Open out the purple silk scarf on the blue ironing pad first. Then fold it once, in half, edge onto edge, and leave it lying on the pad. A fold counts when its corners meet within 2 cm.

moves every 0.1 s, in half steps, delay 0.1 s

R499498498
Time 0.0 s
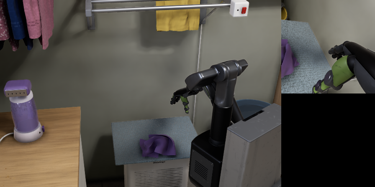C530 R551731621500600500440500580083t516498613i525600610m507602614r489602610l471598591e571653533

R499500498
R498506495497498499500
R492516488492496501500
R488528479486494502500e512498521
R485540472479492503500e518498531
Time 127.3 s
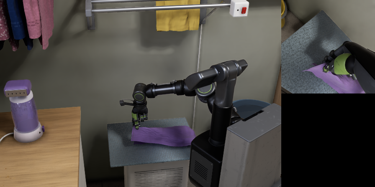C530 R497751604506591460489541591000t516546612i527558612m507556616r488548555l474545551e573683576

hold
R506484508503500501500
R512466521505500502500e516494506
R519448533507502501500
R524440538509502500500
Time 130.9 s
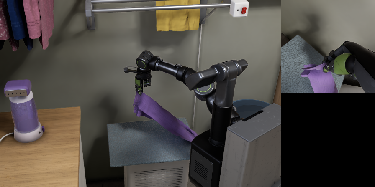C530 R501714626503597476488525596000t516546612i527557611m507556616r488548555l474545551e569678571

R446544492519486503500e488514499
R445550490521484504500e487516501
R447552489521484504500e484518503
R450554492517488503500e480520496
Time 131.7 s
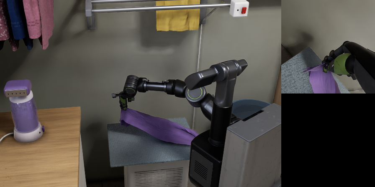C530 R480737624501600499471501596000t516546612i527557611m507556616r488548555l474545551e562685569

R464560494509496505500
R471550493508496503500
R478536495505496502500
R487518495
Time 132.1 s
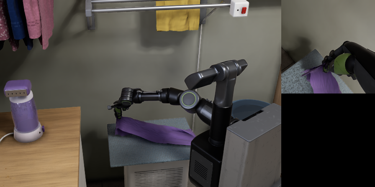C530 R473748623499600504467496594000t516546612i527557611m507556616r488548555l474545551e556692567

R497506497503500501500
hold
hold
hold
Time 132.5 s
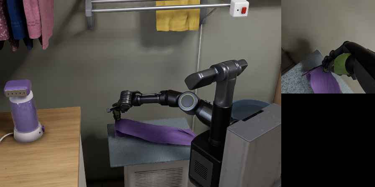C530 R472750622498600506467494594000t516546612i527557611m507556616r488548555l474545551e555694567

hold
hold
hold
hold
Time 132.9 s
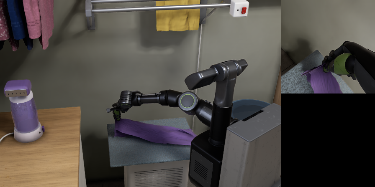C530 R472750622498600506467494594000t516546612i527557611m507556616r488548555l474545551e555694567

hold
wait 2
R500504485495500498500
R499510470489498496500
R497518455485496496500
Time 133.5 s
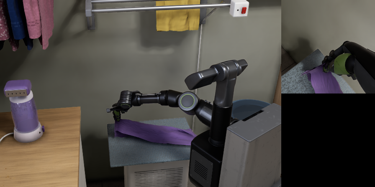C530 R472751621499600503467497594000t516546612i527557611m507556616r488548555l474545551e555694567

R499522450482496495500
R499526448479496492500
R499528448478496490500
R497532449476496491500
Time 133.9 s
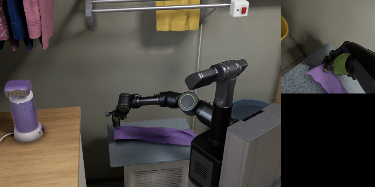C530 R472755612503600492465508593000t516546612i527557611m507556616r488548555l474545551e554694566

R497532453476496491500
R497536455478496490500
R497538455479496492500
R499534463481496493500
